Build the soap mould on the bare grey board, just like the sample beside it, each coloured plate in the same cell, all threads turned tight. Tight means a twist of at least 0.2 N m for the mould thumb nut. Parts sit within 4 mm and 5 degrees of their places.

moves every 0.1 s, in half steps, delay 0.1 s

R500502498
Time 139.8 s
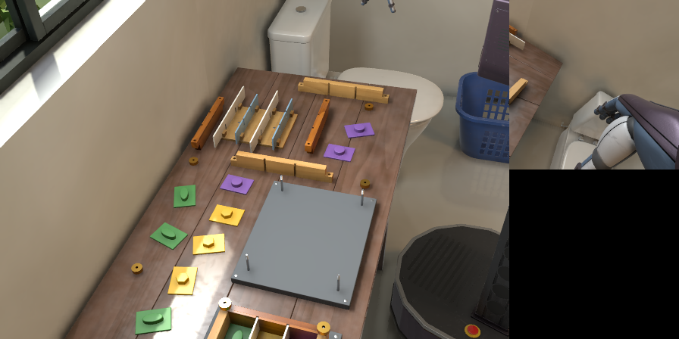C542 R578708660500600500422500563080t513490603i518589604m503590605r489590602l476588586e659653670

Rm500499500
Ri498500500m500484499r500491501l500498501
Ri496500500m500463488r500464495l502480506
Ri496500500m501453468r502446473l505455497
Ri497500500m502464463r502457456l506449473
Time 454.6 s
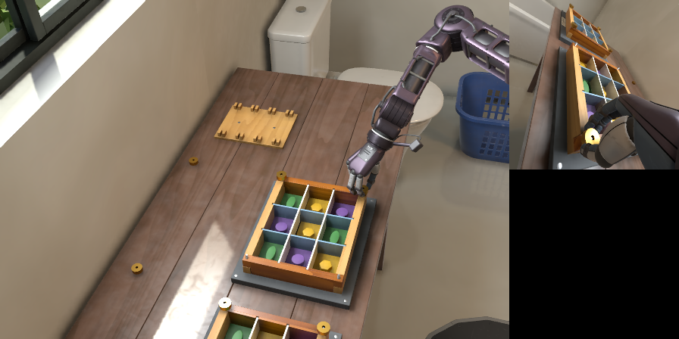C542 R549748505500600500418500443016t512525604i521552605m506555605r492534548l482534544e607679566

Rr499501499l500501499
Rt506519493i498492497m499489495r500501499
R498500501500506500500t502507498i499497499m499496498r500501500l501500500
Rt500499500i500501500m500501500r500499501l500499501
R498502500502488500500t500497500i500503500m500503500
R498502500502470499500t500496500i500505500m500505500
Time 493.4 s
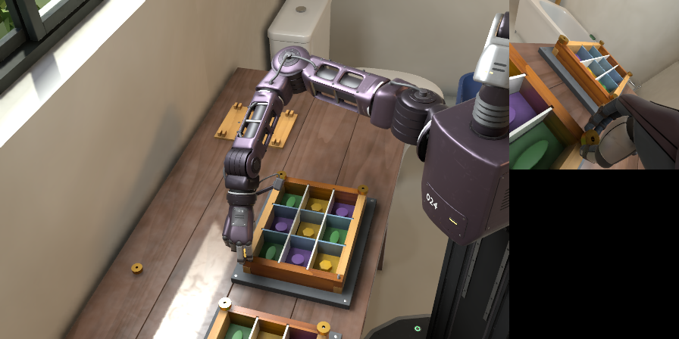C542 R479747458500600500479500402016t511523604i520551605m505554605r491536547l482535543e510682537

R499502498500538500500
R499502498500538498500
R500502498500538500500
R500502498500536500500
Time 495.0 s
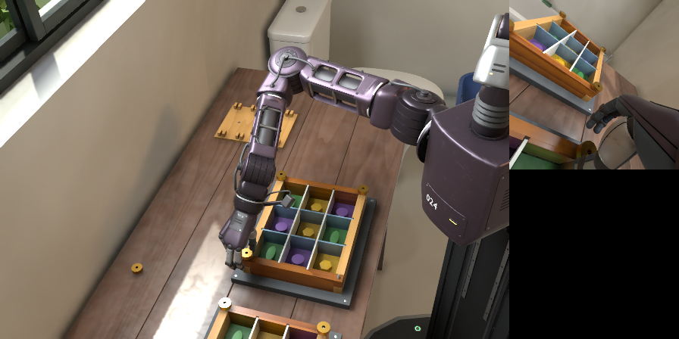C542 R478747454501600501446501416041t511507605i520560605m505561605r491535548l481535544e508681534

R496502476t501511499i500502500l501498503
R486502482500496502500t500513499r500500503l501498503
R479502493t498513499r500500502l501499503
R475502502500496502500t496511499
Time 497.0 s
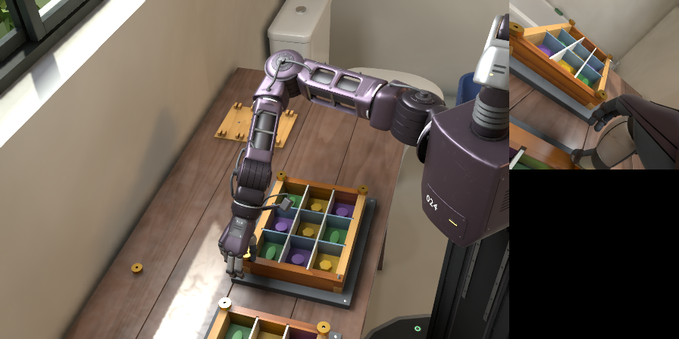C542 R476747450500600501454501411035t521516604i520564605m505563605r491534555l482533550e506681530

R478502507500498500500t496503500
R480504514500496500500t494500500
R487504519t492497500
R495504521500496500500t490493501e511492515
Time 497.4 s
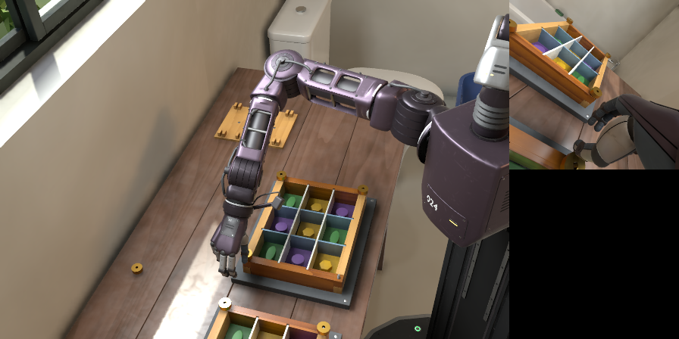C542 R473747451501600500455500411027t521524603i520564605m505563605r491534555l482533550e505681530

R505506520t489490501e511492515
R517506516500498500500t491487502
R527506509500498500500t495485502
R531504499500496500500t499486501
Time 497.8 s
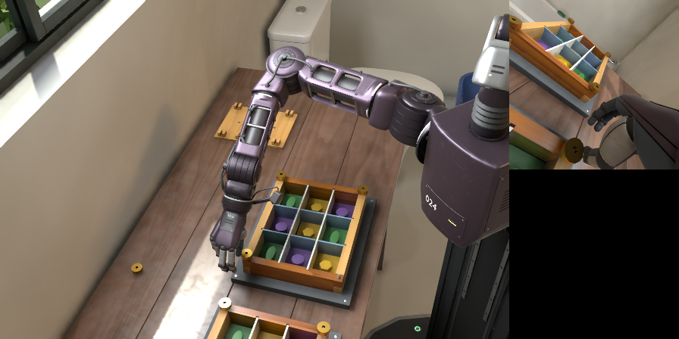C542 R474747455500600500457500410033t506518604i520564605m505563605r491534555l482533550e508681533

R529504491t504488501
R527502484500498500500t507494501
R520500478500498500500t509499501
R514502477500498500500t510504501
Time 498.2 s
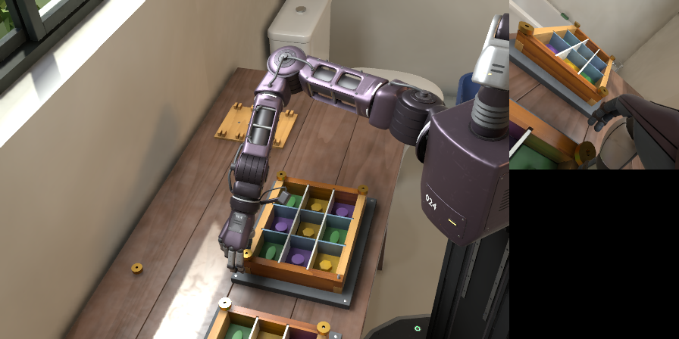C542 R478747453500600500459500409048t507503604i520564605m505563605r491534555l482533550e507681533

R501502478500498500500t509509501
R492502482500496500500t507512500
R482502489t503513500
R476502498t499511499
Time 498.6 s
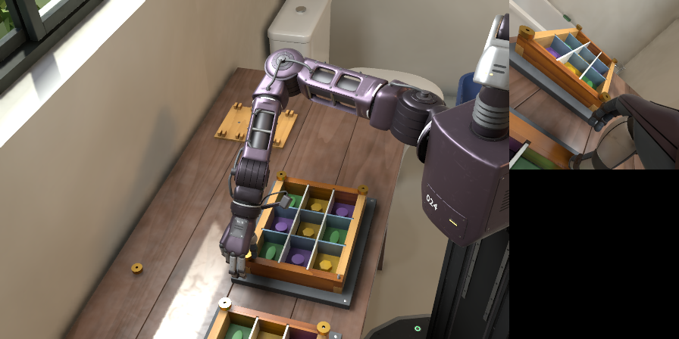C542 R478747450501600500460501408043t519508605i520564605m505563605r491534555l482533550e506681531

R474502506500498502500t496510499
R477502511500496502500t491507499
R483502518t489502500
R493504521500496500500t490496501
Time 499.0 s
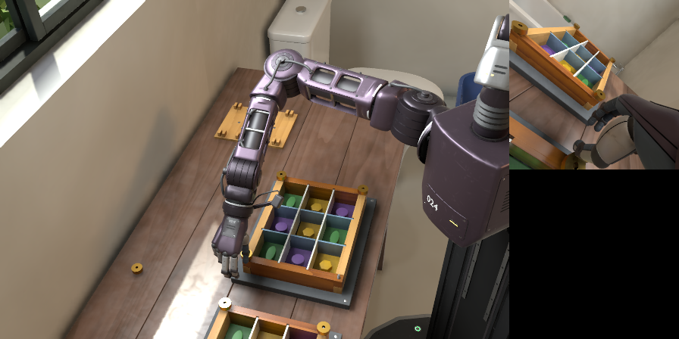C542 R473747451500600500462500408026t519524603i520564605m505563605r491534555l482533550e506681530

R505506520t490492501
R515506514502496500500t492489501
R525504508t494487502
R529502501t499486502
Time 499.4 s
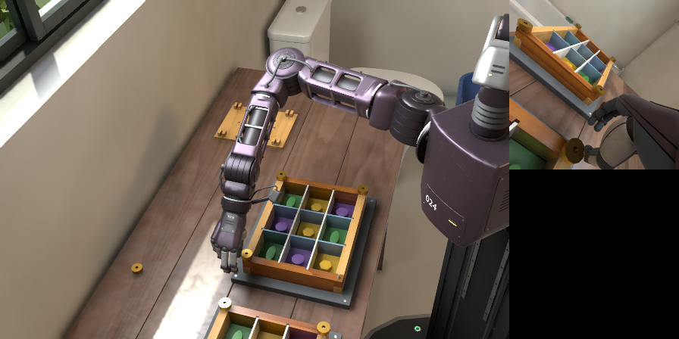C542 R474747454500600500464500407028t507522603i520564605m505563605r491534555l482533550e507681532

R531502493500498500500t503488502
R530502487500496500500t508491501
R525502481t512497501
R516502477500498500500t514503501e491490485
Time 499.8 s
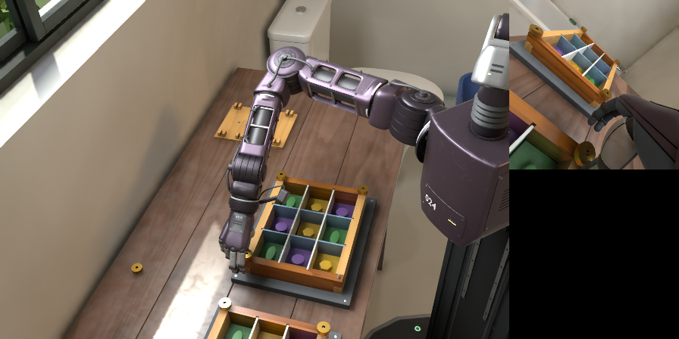C542 R478748454500600501465501406046t503505604i520564605m505563605r491534555l482533550e508681533

R504502476500498500500t512508501
R493502480t508511501
R482502487498498500500t504513500
R476502496498496500500t500513500
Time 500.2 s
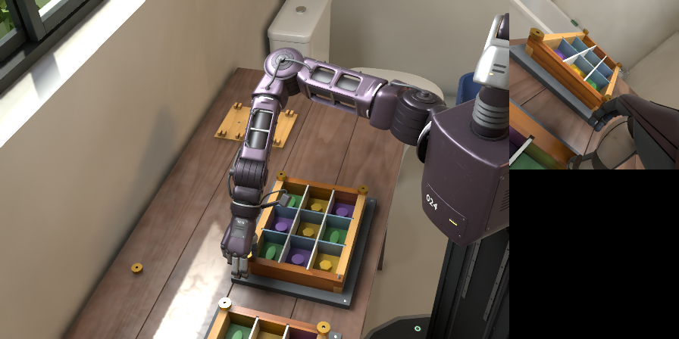C542 R478748450500600501467501406044t519507605i520564605m505563605r491534555l482533550e506680530

R476502504t497511499
R477502511t494508499
R482504516500498500500t492503500
R491504520502496500500t491497501
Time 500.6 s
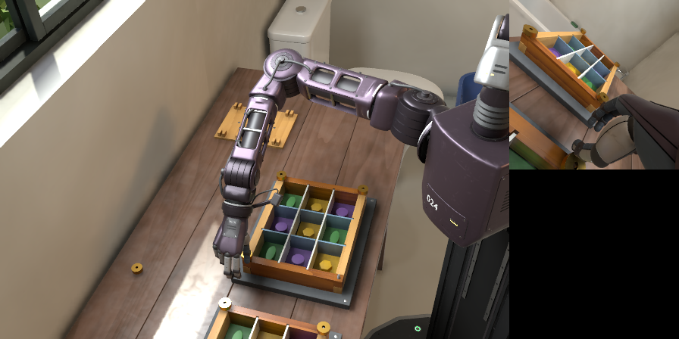C542 R474747451500600500468500405028t523523603i520564605m505563605r491534555l482533550e505680529

R502506519502496500500t489493501
R512506517t487488502
R522506512500496500500t488485502
R527506509t491480502
